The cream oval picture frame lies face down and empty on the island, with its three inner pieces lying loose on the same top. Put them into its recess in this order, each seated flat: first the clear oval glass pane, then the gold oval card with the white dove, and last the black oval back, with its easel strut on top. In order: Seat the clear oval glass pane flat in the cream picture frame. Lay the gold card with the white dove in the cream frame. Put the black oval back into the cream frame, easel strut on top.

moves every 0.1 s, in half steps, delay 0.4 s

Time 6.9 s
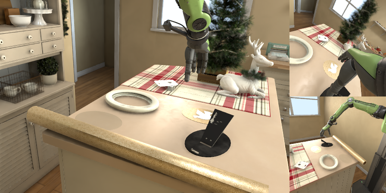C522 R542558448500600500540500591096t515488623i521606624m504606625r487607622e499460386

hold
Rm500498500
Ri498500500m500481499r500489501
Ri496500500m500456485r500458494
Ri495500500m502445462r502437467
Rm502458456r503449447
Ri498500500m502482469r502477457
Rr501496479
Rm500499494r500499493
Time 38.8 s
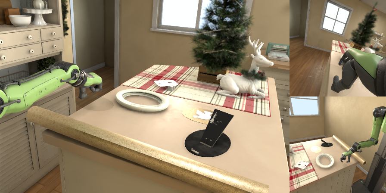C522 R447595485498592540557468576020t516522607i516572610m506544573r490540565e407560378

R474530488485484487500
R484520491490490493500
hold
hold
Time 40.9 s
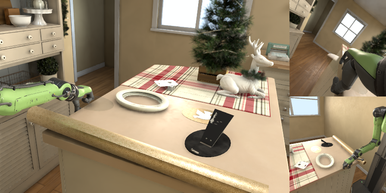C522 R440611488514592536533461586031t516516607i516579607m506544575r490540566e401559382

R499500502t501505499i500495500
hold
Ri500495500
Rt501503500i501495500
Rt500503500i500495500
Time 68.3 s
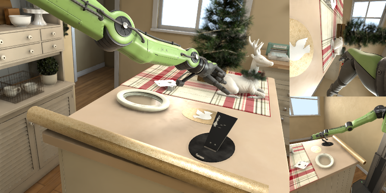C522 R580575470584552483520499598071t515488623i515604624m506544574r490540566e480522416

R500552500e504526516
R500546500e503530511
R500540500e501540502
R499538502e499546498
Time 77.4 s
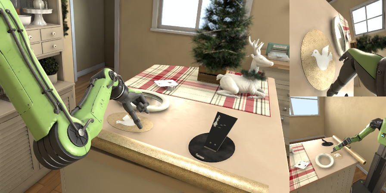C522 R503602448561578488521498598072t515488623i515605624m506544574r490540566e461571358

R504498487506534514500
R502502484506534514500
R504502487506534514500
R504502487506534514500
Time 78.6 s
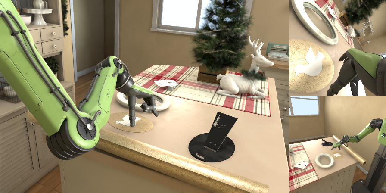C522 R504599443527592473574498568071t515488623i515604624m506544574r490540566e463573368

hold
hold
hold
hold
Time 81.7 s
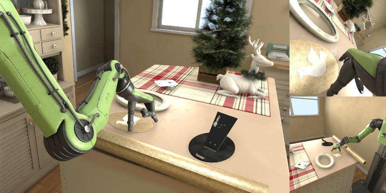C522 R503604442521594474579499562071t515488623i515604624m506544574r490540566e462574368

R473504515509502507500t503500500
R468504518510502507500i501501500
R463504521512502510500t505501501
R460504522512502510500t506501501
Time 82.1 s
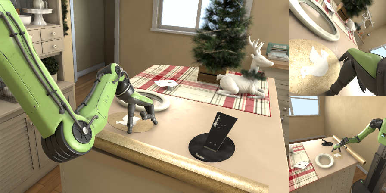C522 R503607442519595476579499561072t512488623i515605624m506544574r490540566e461575367

R458502523514504510500t507502501i502499500
R458502523514504510500t507502501i502499501
R460504524516504511500t507502501
R459504526516504511500t506502501i501499501
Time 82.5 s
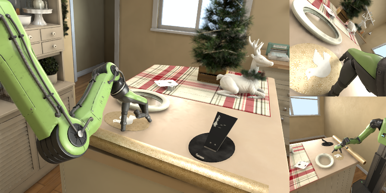C522 R496607446515597482580499560074t511487622i514607623m506544574r490540566e457577369

R461504526516504511500t506503501i501498501
R463504527516502511500i501497501
R465504529516502511500i500497501
R466506530516504511500t505503501
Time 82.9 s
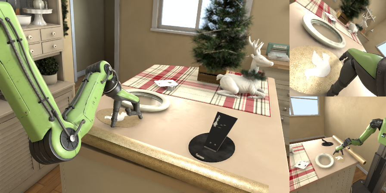C522 R487607451507599491581499558074t514487622i516607623m506544574r490540566e451581371

R470506533516504511500
R469506535516504511500
R471506537518504509500i501497501
R473506536518502509500t502504501
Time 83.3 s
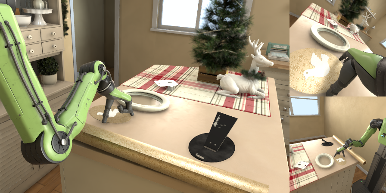C522 R479606458499600502582499557073t517487623i516606623m506544574r490540566e445584374

R473506536516502509500t501504501
R474506538516504511500t500504501
R476506541516504511500t500505500
R478506540516504509500
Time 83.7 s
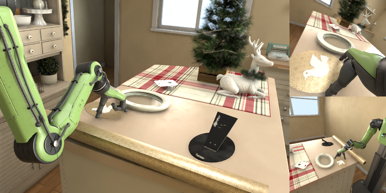C522 R472606465492599513584499555073t519487623i515606623m506544574r490540566e438587378

R479508538514502508500i500498500
R480508532514502508500
R490508520509502505500t499503501
R500506506t500502501i499497501
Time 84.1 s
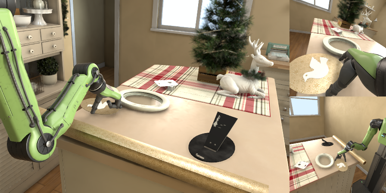C522 R466606473485596525585500553072t518487622i516605624m506544574r490540566e432588382

R505500497t502503501i499495502
R508492494501502498500t501503501i499494502
R509478492i499493502
R506468493501502498500t497498500i500498500
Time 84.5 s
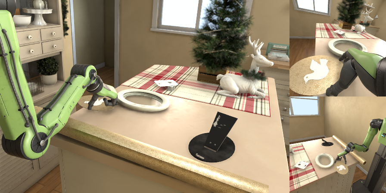C522 R461606480480592533585500552070t518490622i516604623m506544574r490540566e427589386

R503474497t496496500i500505499
Ri501508498
hold
Ri500502499
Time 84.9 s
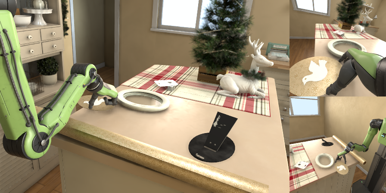C522 R462604480481592533586499551064t519492623i515598626m506544574r490540566e428589385

hold
hold
hold
hold
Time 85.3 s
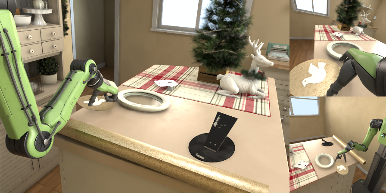C522 R463601479482592533586499551071t515488623i515603625m506544574r490540566e429589386

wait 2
R500498500
R500490500e500490500
R500474500e500474500
R500458500e500460500
R498448499e501454502
R500446500e501454502
R500450500e501454502
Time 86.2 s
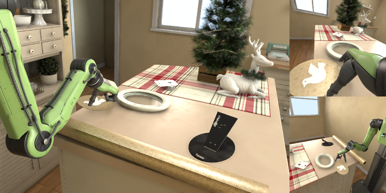C522 R463600479482592533586499551070t515488623i515601625m506544574r490540566e429587386

R500454500e502456501
R500456500e500458500
R500460500e501458498
R500458500e500458500
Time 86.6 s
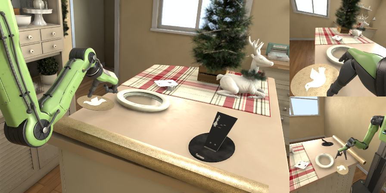C522 R462590479482592534586499551070t515488623i515601625m506544574r490540566e430580387

R500460500e501458498
R500458500e501458498
R500466500e497458495
R500478500e498466493
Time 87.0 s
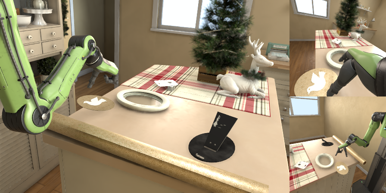C522 R463580479482592533586499551070t515488623i515601625m506544574r490540566e430568387

hold
hold
hold
hold
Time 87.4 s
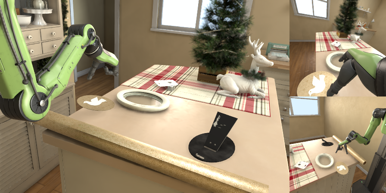C522 R463572479482592534586499551070t515488623i515601625m506544574r490540566e430561387

hold
R488512505500490494500t500506501i500494500
R476528510499480489500t500511501i500489500
R470540512500472485500t500514501i500489500
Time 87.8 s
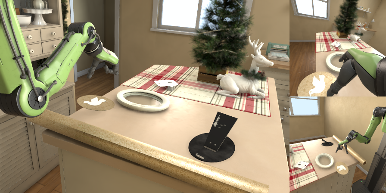C522 R463572479482592533586499551070t515488623i515601625m506544574r490540566e429559386

R467542513501470482500t500512497i500489491
R465542513502470480500t500511491i501488483
R463542512504472480500t500513483i501491484
R465540515504472478500t501511493i500499502r500500499
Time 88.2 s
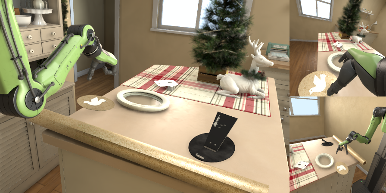C522 R461574480483593532582496557061t515494624i515595626m506544574r490540566e426560386

R465540515505474476500t499501497i500499497r500501500
R463538514505474474500t499500499i500499498
R462540510503476474500t500505497i501491494m500500498r500500499
R460544507501478475500t500500497i500500498m499500500r500499500
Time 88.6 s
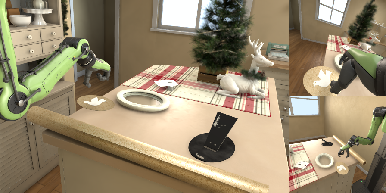C522 R454583483489595530567485572036t516511616i516579610m506544574r490540566e417561384

R460548503500480477500t500501500i500498499m499500500
R465542498499484481500t500498497i499504499m500500501r500500501
R473536494498488485500
R484520498i500502499
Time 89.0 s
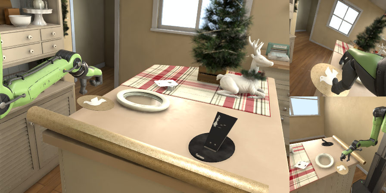C522 R446593486502595532546471584028t516517611i516575609m506544573r490540565e405560382

hold
hold
R500500500
R500502500
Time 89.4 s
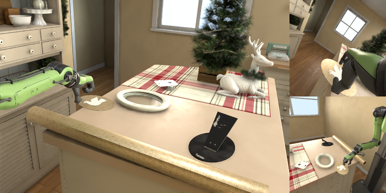C522 R441600485511594532534467588030t516516608i516578608m506544574r490540566e400559381

R499512498
R499522496
R498528493
R498528493501500498500
R497528495505502497500
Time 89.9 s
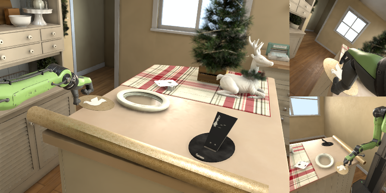C522 R440601485511594532533466588031t516515607i516578607m506544574r490540566e399559381

R498528499507502496500
R502522509507502496500
R507512519505500497500
R509504527
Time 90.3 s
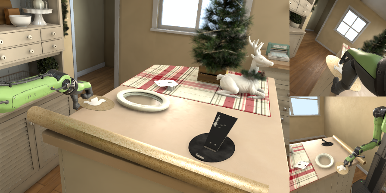C522 R439607484512594532533466588031t516515607i516578607m506544574r490540566e400559380

R509502527
R505500520
Rt498500499
hold
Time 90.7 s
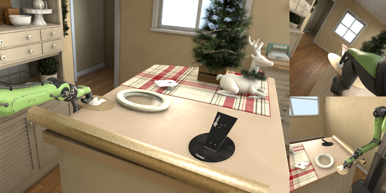C522 R440611486514592536533461586031t517515607i516578607m506544574r490540566e401559381

hold
R497500503500500500500t499505499i500495500
Rt500505499
R497498503i501495500
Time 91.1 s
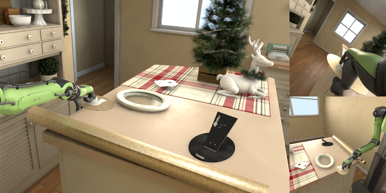C522 R441611489514592536533461586031t517515607i516578607m506544574r490540566e402560384

Rt500504500i500495500
Ri501495500
Ri500495500
Rt500502500i500495500
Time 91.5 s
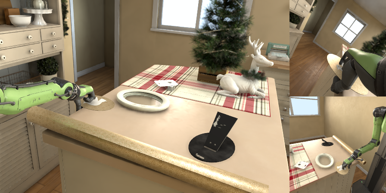C522 R441611489514592536533461586026t517518606i516574607m506544574r490540566e402560384

Rt501504500i501495500
Ri501495500
Rt501505499i501495500
Rt500505499i500496500
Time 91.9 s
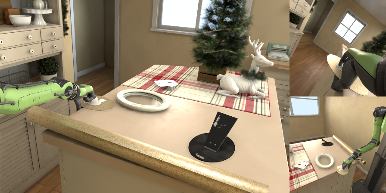C522 R441611489514592537533461586019t517522606i517569607m506544574r490540566e402560384

Rt500505499i500496500
R500502500t500505499i500496501
R500502500t501506499i500496501
Rt501506499i500496501
